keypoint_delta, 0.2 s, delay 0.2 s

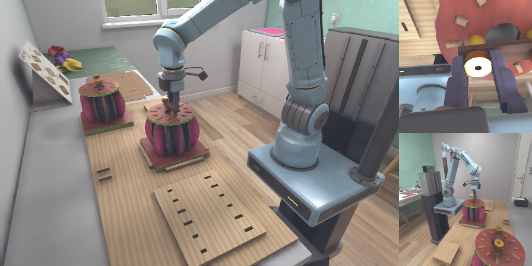R -75 326 692, 0 100 0, -56 0 83, 24. Base. Camera 540, 0 53 85, 100 0 0

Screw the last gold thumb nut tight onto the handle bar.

R489500498463500500538500502 B500500500
